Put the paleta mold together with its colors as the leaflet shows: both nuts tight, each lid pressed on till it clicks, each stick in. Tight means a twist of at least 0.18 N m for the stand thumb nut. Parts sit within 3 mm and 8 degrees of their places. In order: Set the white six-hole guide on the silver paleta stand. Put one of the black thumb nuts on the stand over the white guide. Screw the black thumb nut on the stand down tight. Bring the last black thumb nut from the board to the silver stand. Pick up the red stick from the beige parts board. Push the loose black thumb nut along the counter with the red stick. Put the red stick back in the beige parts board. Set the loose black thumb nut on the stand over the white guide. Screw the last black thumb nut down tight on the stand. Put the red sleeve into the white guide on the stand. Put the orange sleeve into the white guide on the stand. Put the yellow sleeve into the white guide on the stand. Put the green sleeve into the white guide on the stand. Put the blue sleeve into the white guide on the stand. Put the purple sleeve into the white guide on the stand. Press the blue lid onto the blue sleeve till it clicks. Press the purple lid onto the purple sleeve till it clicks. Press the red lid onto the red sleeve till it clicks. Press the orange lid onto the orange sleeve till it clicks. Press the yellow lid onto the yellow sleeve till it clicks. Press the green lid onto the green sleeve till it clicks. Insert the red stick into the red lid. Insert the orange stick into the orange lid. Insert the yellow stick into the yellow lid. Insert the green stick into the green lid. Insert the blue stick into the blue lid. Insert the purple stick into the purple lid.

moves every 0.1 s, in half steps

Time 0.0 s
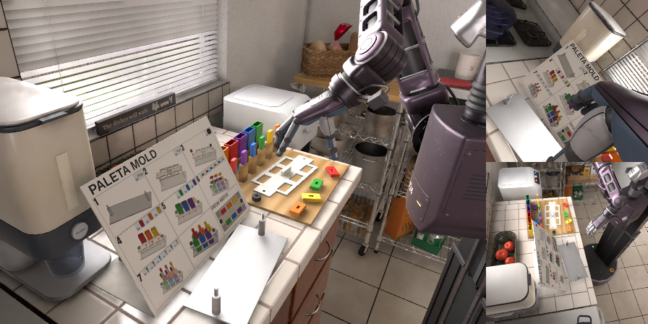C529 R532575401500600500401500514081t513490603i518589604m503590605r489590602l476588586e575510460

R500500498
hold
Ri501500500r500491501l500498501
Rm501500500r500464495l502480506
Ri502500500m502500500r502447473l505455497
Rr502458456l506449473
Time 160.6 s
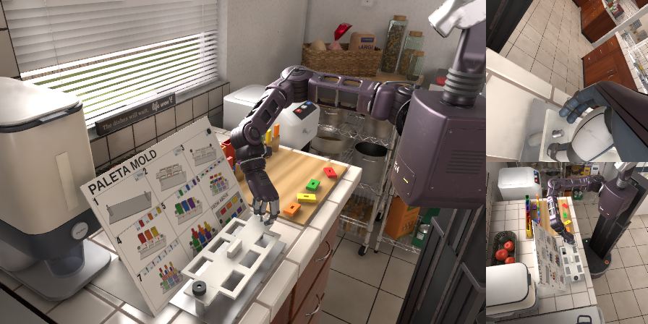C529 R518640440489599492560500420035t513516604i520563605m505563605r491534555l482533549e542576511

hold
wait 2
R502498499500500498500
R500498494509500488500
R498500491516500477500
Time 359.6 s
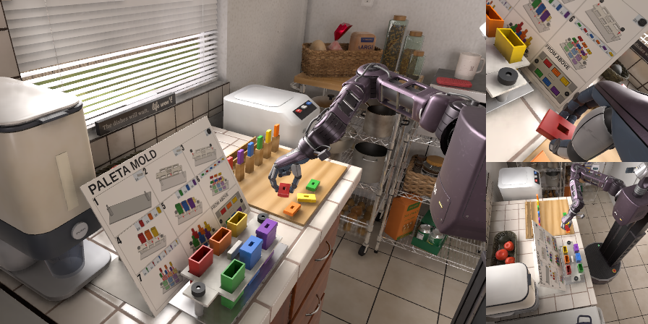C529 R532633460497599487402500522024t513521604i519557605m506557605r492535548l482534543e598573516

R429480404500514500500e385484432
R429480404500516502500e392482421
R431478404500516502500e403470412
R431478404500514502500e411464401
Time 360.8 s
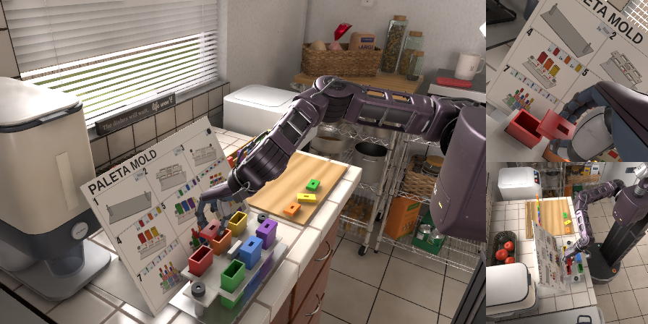C529 R487623403493599488414500550024t513521604i519557605m506557605r492535548l482534543e553567453

R462526447e494550426
R480528472e498530458
R494520492e500518485
Re500508500
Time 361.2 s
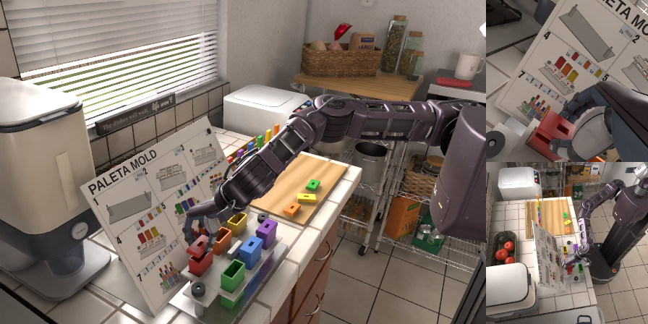C529 R483628398493599488414500551024t513521604i519557605m506557605r492535548l482534543e551574442

R502502500500500502500
hold
hold
R503504503500502502500
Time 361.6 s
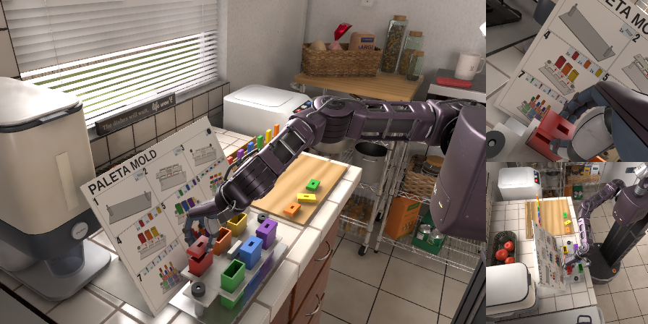C529 R483628398493599488414500551024t513521604i519557605m506557605r492535548l482534543e551575443

R503510505e500512508
R503514505501502502500e499520506
R502514500e502520500
R502514499
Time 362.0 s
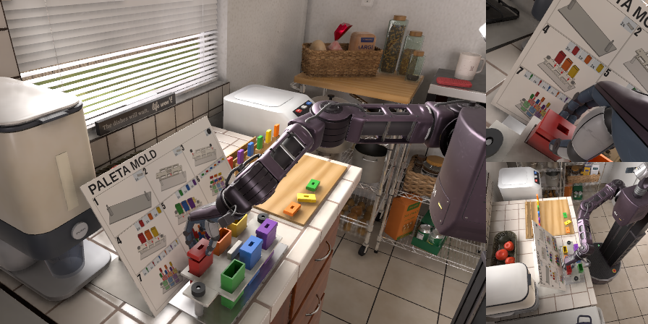C529 R483631399491599488415499552024t513521604i519557605m506557605r492535548l482534543e551578444

R502514499
R502514500
R502514500
hold
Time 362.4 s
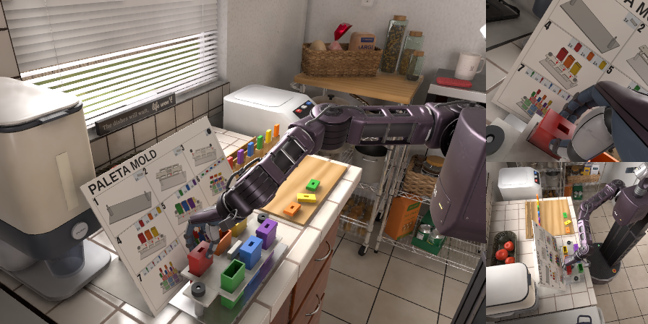C529 R484633399491599488415498552024t513521604i519557605m506557605r492535548l482534543e551579443

R500512498
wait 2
R500516500
R500522500
R500526500
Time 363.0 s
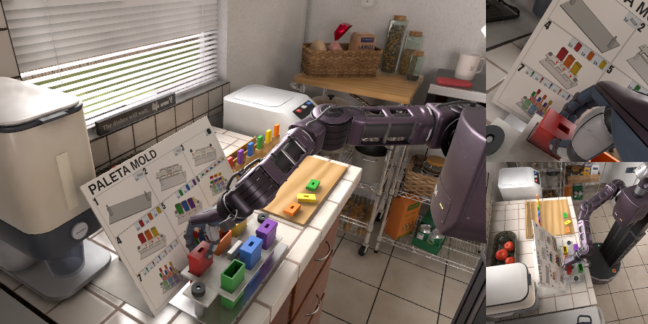C529 R483633399490599488415498552024t513521604i519557605m506557605r492535548l482534543e551580443

R500528498
hold
hold
R500514498
R500504498t502523493i499488497m499489497r500501499l500501500
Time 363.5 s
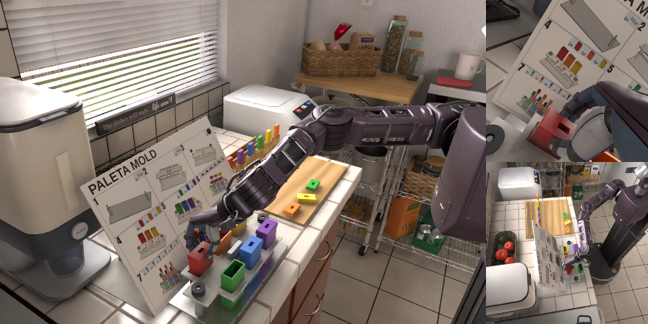C529 R484633399490599488415498552024t514521604i519557605m506557604r492535548l482534543e551580443

R500504498t500508498i500496499m500496499r500501500
Rt500499500i500501500m500501500r500499500l500499500
Rt500497500i500503500m500503500r500499500l500499500
Rt500496500i499505500m500505500
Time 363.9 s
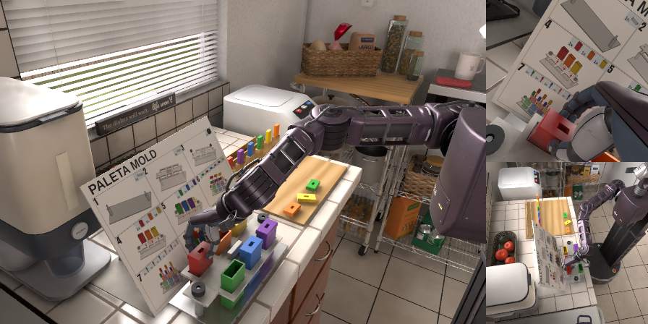C529 R483633399491599489415498552028t513518604i520559605m506559605r492534548l482534543e551580443

Rt500492500i500509500m500508500r500500503l500499503
Rt500494500i500506500m500506500r500499503
Rt499497500m499503500r500500506l501500505
R502494500r500500504l501500503
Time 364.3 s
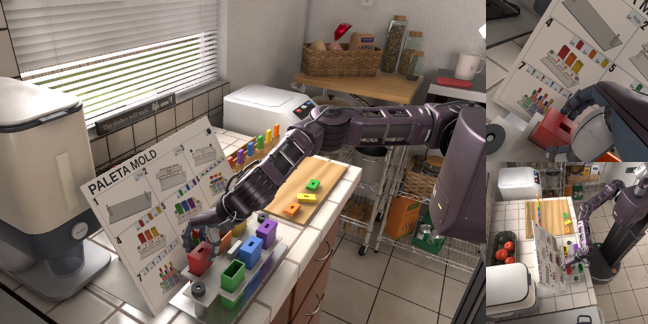C529 R483634399491599488415499552042t513512604i519566605m506566605r492534551l482533546e551580443

R503478503r500500503l500500503
R508464508t500499500i500501500m500501500r500500502
R524466535
R542478562500502498500e506474584
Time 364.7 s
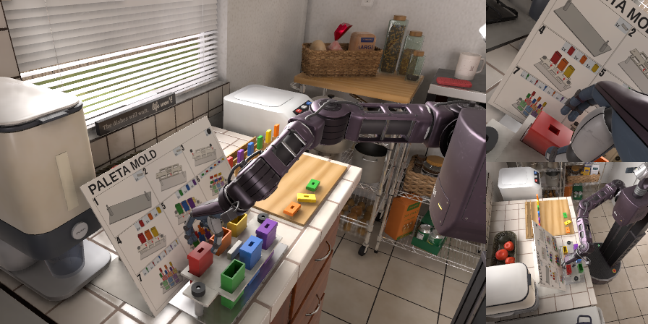C529 R485628401491599489415498552043t513511604i520567605m505567605r492534555l482533549e551577448

R554492588503502497500r500500501l501500501e513454596
R561502596505502497500e522440594
R565508601505502495500e530428586
R566506599505502495500e535426575
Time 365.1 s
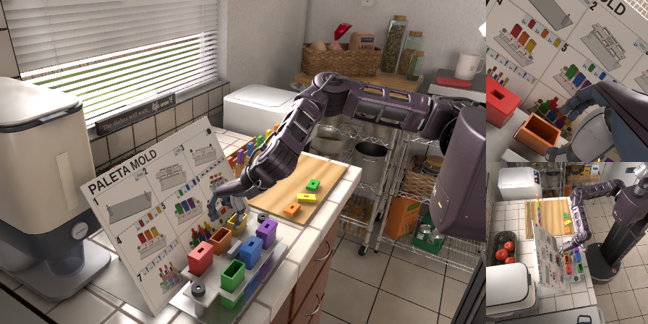C529 R497628421492599491415498553044t513511604i520567605m505567605r492534556l482533550e556566467

R568508599505502495500e540434570
R568508598506504493500e545448569
R571508596e548466572
R573508595505502495500e553480577
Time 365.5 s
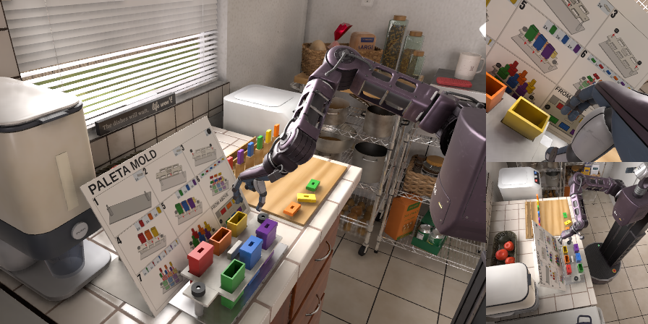C529 R511630441495600494416499555044t513511604i520567605m505567605r492534556l482533550e565555482

R579506590505502495500e559486579
R582508583505504495500e562494575
R589512574505504495500e563500569
R593520565505502495500e561508563
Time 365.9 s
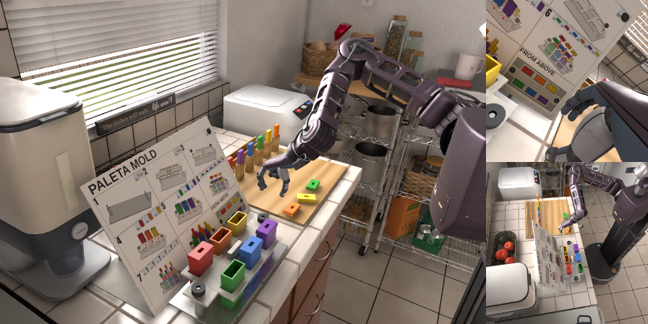C529 R527631459497600497417499556044t513511604i520567605m505567605r492534556l482533550e577554498

R582544551505502495500e543524550
R563564538503502495500
R536566519
R515550508502500499500e500548510
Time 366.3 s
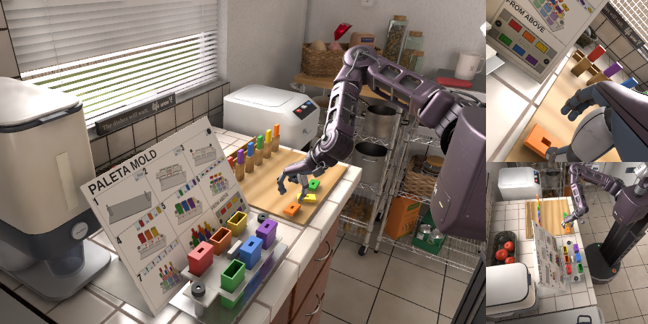C529 R541642467500600499418500557044t513511604i520567605m505567605r492534556l482533550e583561505

R504530499e497530505
hold
hold
hold
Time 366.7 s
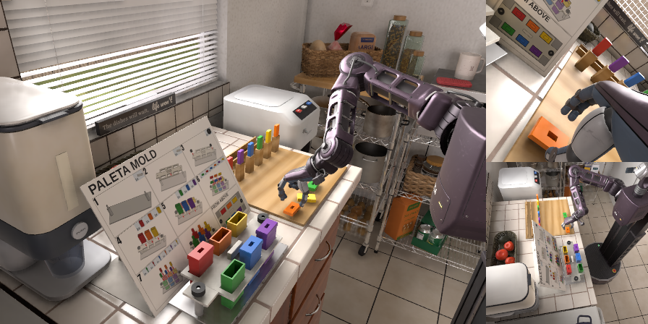C529 R541646467500600500418500557044t513511604i520567605m505567605r492534556l482533550e583564506

hold
hold
R502506499500502500500
R502514500
R502520500
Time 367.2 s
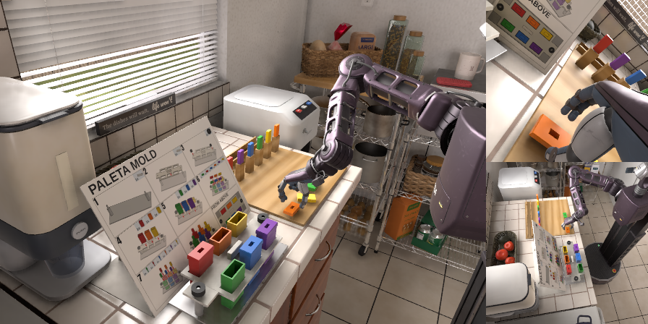C529 R541648468500600500418500558044t513511604i520567605m505567605r492534556l482533550e582566506

R500524498t500505500i500495500m500496500
R501524496
R500518498t500505500i500495500m500496500
R500510498t500504500i500496500m500496500
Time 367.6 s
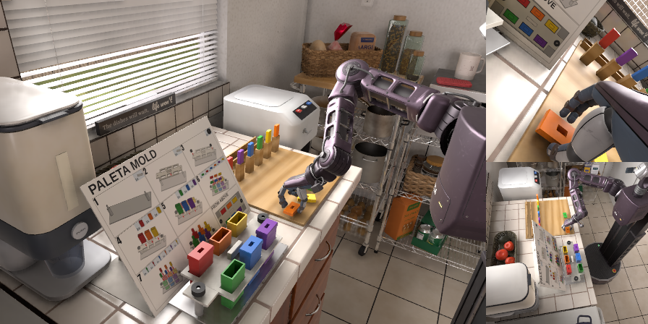C529 R541652468500600500418500558034t513516604i520562605m505563605r492534556l482533550e581569506

Rt500503500i500496500m500496500
Rt500503500i500496500m500496500
Rt500503500i500496500m500496500
Rt500501500i500496500m500496500
Ri501500500m500500501
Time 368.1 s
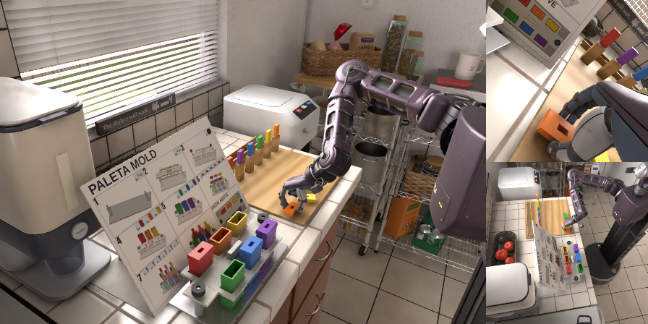C529 R541653468500600500418500558028t513518604i520558605m505558605r492534556l482533550e581570506

Rt501512498i500495499m500496499r500500499l500500499
R502498499t502524493i499490497m500491496r500500497l500500498
Rt503531489i498486496m499486494
Rt503529489i498485495m499486494l501500498
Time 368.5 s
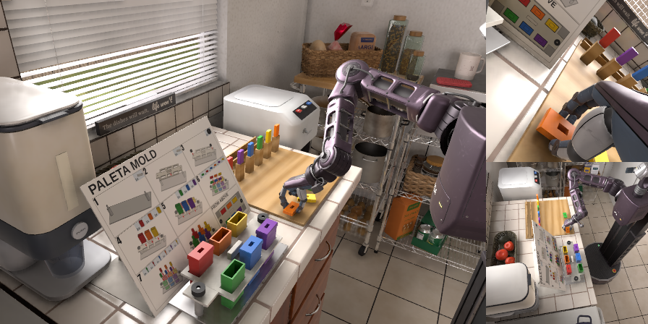C529 R541652468500600500418500558025t513520604i520557605m505558605r492534553l482533549e581570506

Rt503529489i498483495m499484494r500500498l501500498
Rr500500498
Rr500500498l500500498
R501488496
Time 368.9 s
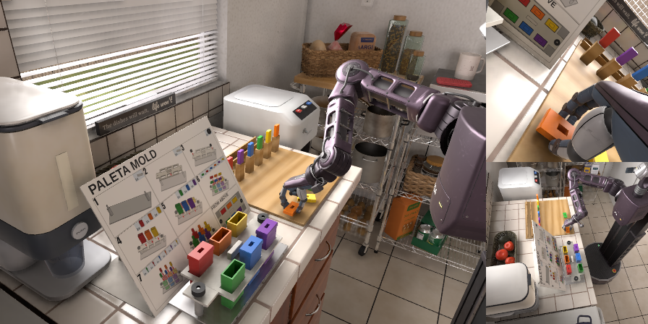C529 R541652468500600500418500558024t513520604i520557605m505557605r492534551l483533546e581570506

R501468496t503530488m500486494r500500498l500500498e506470501
R496442491
R484418480r500500498l500501498
R470414462500498500500
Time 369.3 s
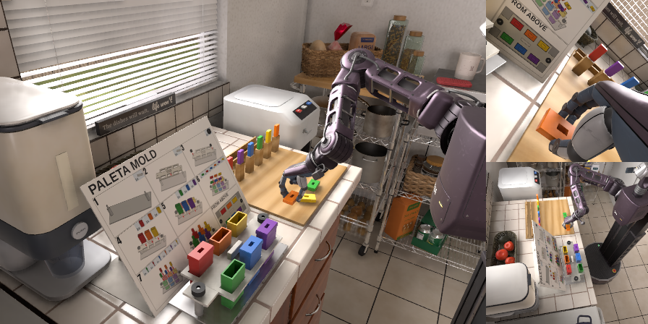C529 R539639465500600500418500558024t513520604i521557605m506557605r492534549l482533544e582562505

R454424445e472442456
R441444432500496500500r499501499l500501499e452438428
R431462421e444452418
R428476418500498500500e444478420
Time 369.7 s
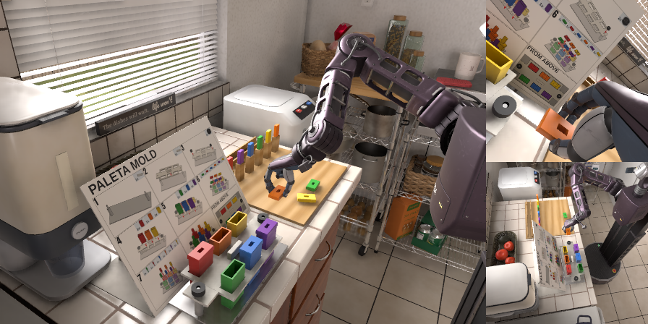C529 R527629451500600500417500556024t513520604i521557605m506557605r491534548l482534543e574550492

R430486418500498500500e447498425
R428492418500496502500r500501499l500501500e449508423
R428496418e453516424
R428498416500498502500e456520421
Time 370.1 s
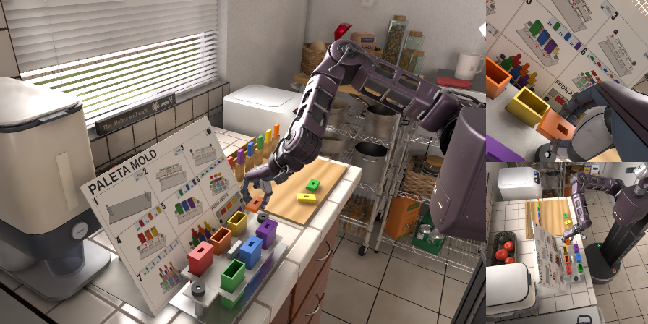C529 R511628435500600500416500554024t513520604i521557605m506557605r491535547l482535543e563551476

R428498416500498502500e461524418
R430500418500496502500e467528419
R435498424e470544431
R448498437e476552449
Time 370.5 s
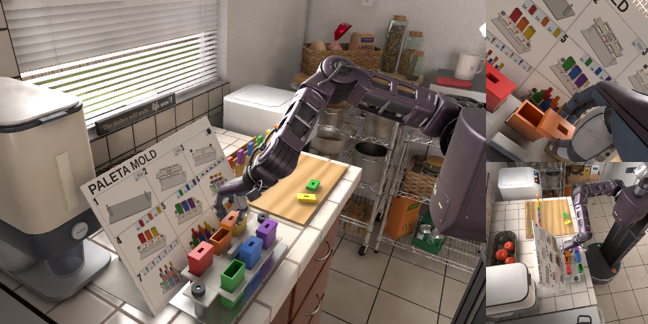C529 R497627419500600500415500553024t513520604i521557605m506557605r491535547l482535543e555557460

R463500458e485544467
R479500476e491530479
Re497514495
hold
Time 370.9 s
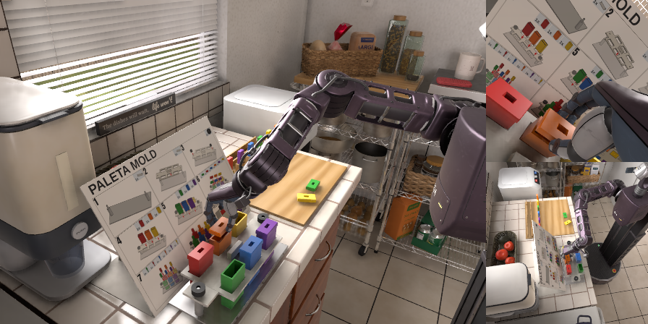C529 R493627414499600500415500553024t513520604i521557605m506557605r491535547l482535543e553564455

hold
R500500500500500502500t504530488r500501500
hold
hold
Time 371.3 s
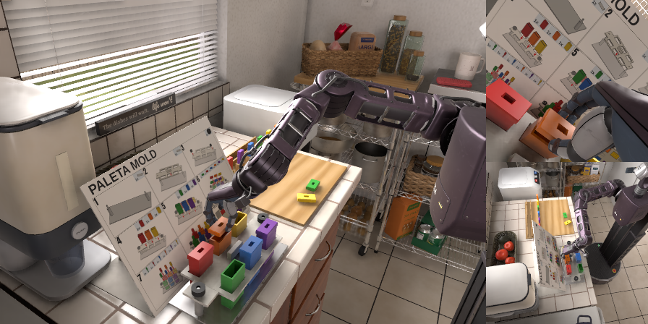C529 R493628415498600499415499553024t513520604i521557605m506557605r492536547l482535543e553564455

R502504499
R502510499500502502500e498514501
R500512498e497522503
R500514500e497526505
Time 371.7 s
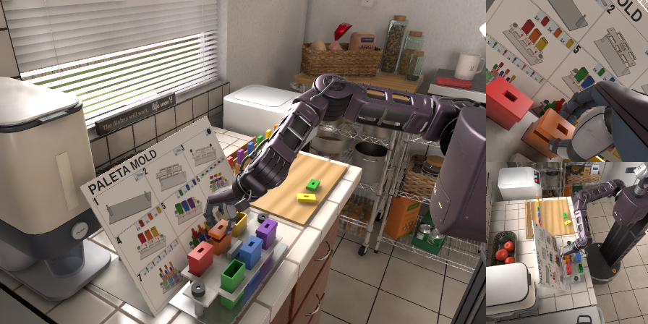C529 R493630415498600499416499554024t514520604i521557605m506557605r492536547l482535543e553567455

R502514500e497526505
R502516499e499526506
R502514499e499520504
R502514499e499522504
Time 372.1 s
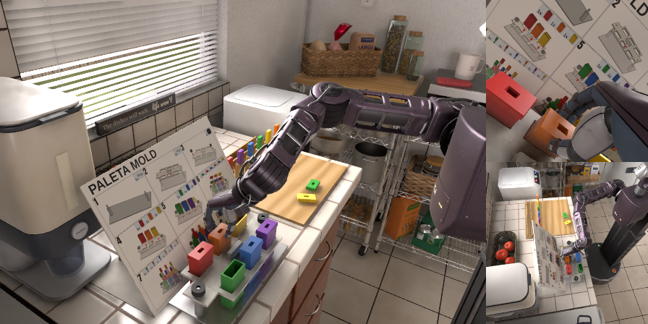C529 R493632415497600499416498554024t514520604i521557605m506557605r492536547l482535543e552571457

R502512499e498516500
hold
hold
R500516498
R500520498e500522502
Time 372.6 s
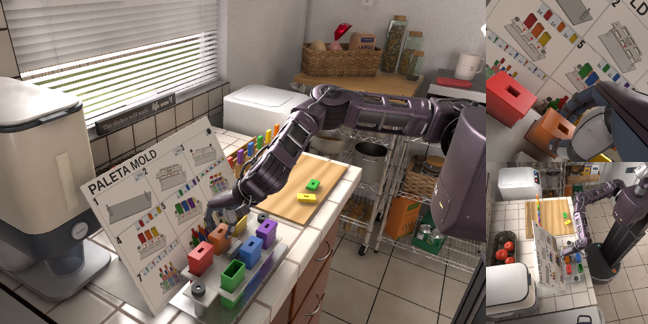C529 R493633415497600499416498554024t514520604i521557605m506557605r492536547l482535543e552573457

R502524499e499530504
R500526498e500528502
R500526498
hold
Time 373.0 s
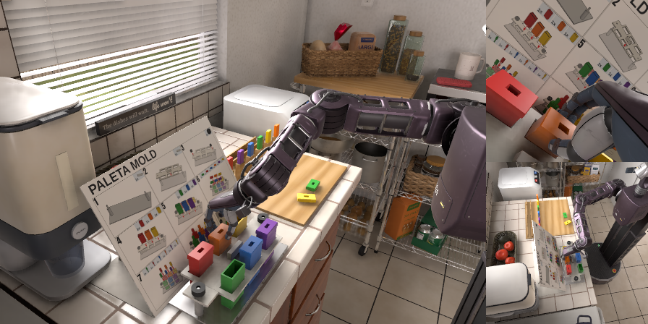C529 R493633415496600499416498554024t514520604i521557605m506557604r492536547l482535543e552576457

hold
R500512498
R500502498t502523492i498488496m499489496e500488498
R500502498t500508498i499496499m500496499e499488496
Rt500499500i500501500m500501500
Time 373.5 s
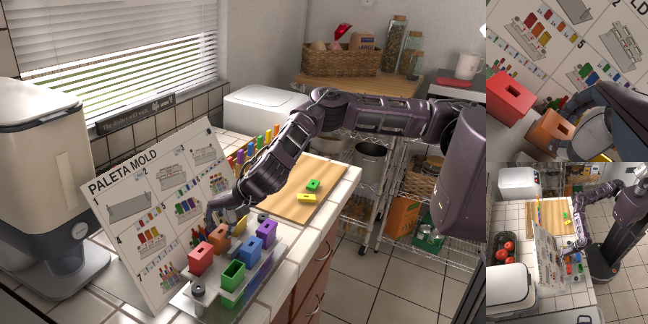C529 R493633415497600499416498554025t513519604i520557605m506557605r492536547l482535543e552574457

Rt500497500i500503500m500503500
Rt500496500i500505500m500505500
Rt500492500i500510500m500510500r500500501l500498502
Rt500494500i500507500m499507500r500498505l500499502
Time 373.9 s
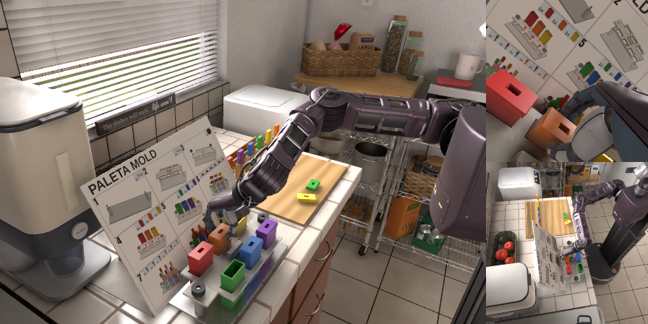C529 R493633415498600499416499554036t513514604i520563605m506563605r492536547l482535543e552574457

Rt499497500m499503500r500499504l500499503
R502496499t499500500r500498504
R502478500r500498503l501498503e502474500
R507460506t500499500i499501500m500501500r500499503l501498503e505452505
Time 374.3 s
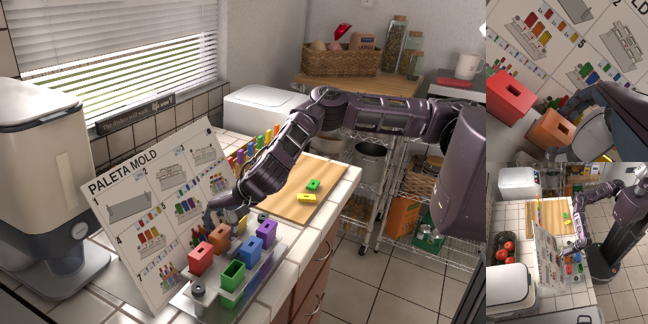C529 R493632415498600499416499554042t513511604i520567605m505566605r492533553l482533547e552573457

R520458528t500499500e512436526
R536468554500498500500e520432550
R546488573500492498500r500501501l500500501e530444571
R547504576500482498500e533464581
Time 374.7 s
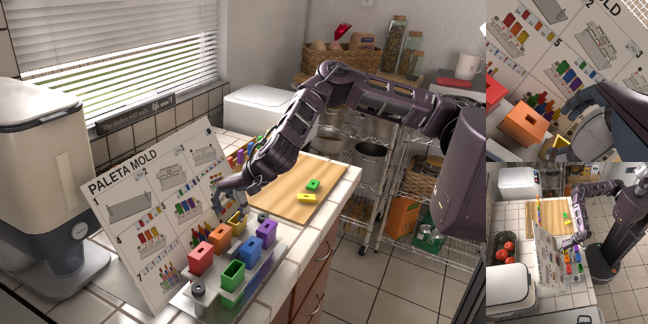C529 R499626424497600499414498551044t512511604i520567605m505567605r492533555l482532549e556560466

R540512564500472498500l500501501
R531512549500464500500
R527512540500462500500e535512575
R528512538500462498500e536518571
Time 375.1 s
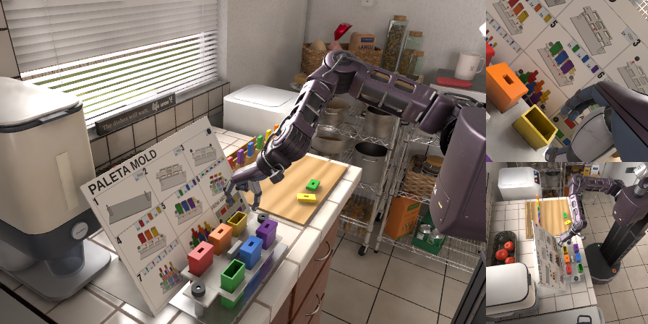C529 R506628436498600499405498530044t512511604i520567605m505567605r492534555l482533550e564559483

R526512535500462498500e538512563
R528512536500460500500e541506558
R530512536500462500500
R531512534500462500500
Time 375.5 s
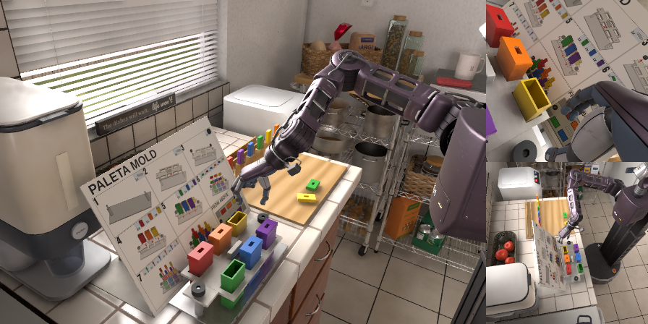C529 R511631444499600498400499503044t512511604i520567605m505567605r492534555l482533550e572561495

R531512534502462500500
R531512534502460500500
R533512533500462498500
R533512533500462498500
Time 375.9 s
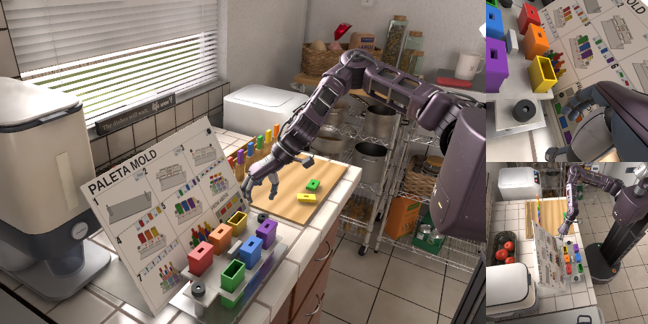C529 R518634451499600499403499475044t512511604i520567605m505567605r492534555l482533550e581562504

R533512531500462500500e545506536
R533512531500462500500e543514533
R533512531500462498500e542516531
R533512531500460500500e539516526
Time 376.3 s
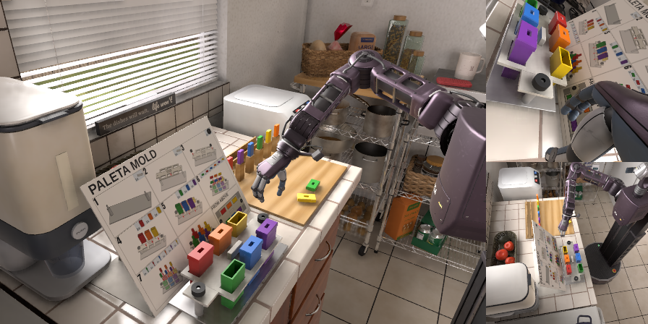C529 R525636458500600499413500450044t512511604i520567605m505567605r492534555l482533550e590564510

R534512529502460500500e539526526
R536512530502462500500e543536527
R536512528502462500500e541538525
R536512528500460500500e536534519
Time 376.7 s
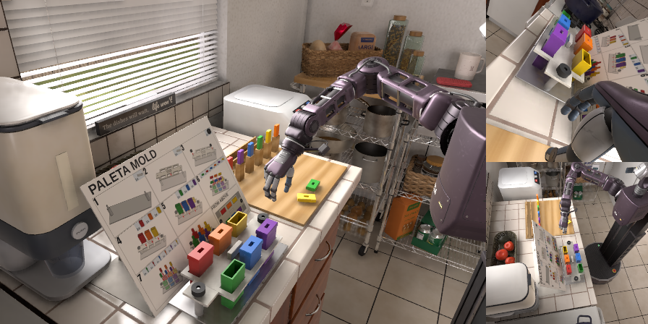C529 R532639465500600499430500429044t512511604i520567605m505567605r492534555l482533550e598570516

R536512528500460500500e530524514
R537512526500460500500e526522511
R539512526502460500500
R539512526502460500500
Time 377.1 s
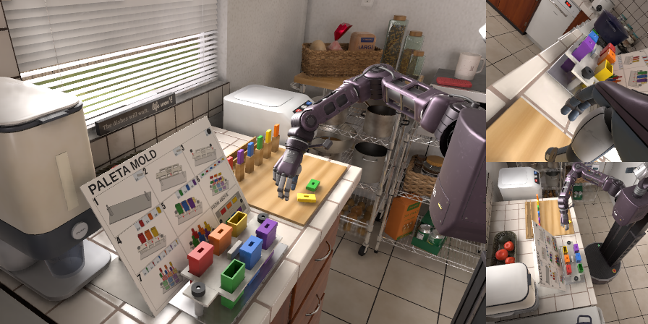C529 R539642471500600499452499412044t512511604i520567605m505567605r492534555l482533550e604575518

R538512528500460500500
R539512526500460500500
R540512529502462500500
R542514529502464500500
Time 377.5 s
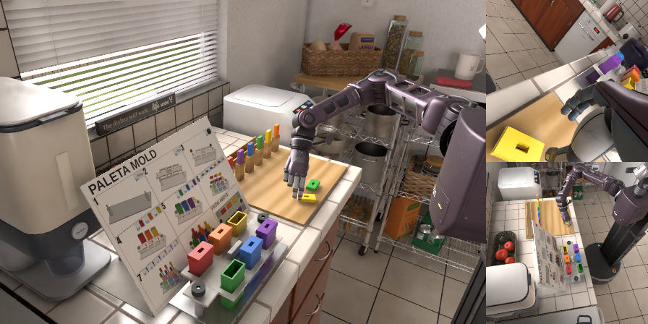C529 R547644477500600500479499402044t512511604i520568605m505567605r492534555l482533550e609578520

R538512528500476498500
R533512523500486498500
R522506512
R508502502
